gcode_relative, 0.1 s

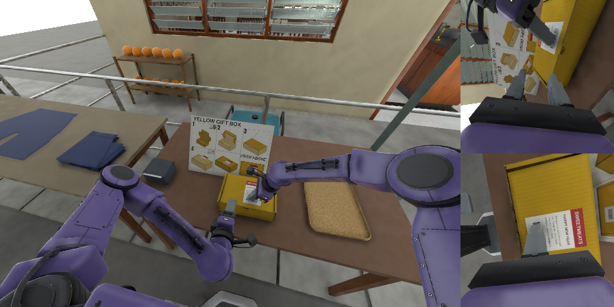R 511 9 95, 1 42 -91, 100 0 1, 0. L 418 77 151, 93 0 -37, -37 0 -93, 45. Base. Camera 128 17 727, 69 16 -70, 22 -98 0

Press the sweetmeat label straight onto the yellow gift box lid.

T1 G91 G1 X0.0 Y0.0 Z4.5 A0.0 B0.0 C0.0 S0.4
